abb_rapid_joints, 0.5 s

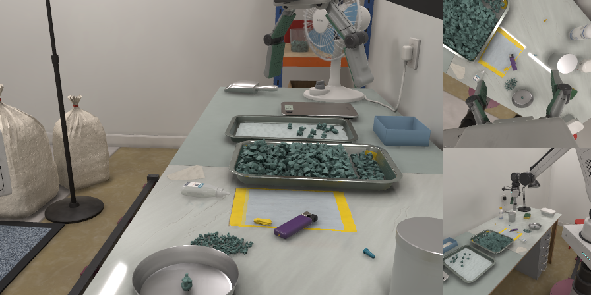R joints 46 27 130 4 83 130, 489 -455 975, 13 -4 -99, 6 -100 4, 126. Torso joints 311. Base. Camera 56 -842 1074, 56 77 -32, 81 -59 -1
MoveAbsJ [46.3,26.6,129.8,4.0,83.3,130.0], vmax, fine, tool0;
g_MoveTo 126.0;
Set_torso [311.0];
Set_base [0.0,0.0,0.0];

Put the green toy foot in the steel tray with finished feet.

MoveAbsJ [46.3,26.5,129.9,4.2,83.3,130.0], vmax, fine, tool0;
Set_base [-103.1,-110.0,11.5];
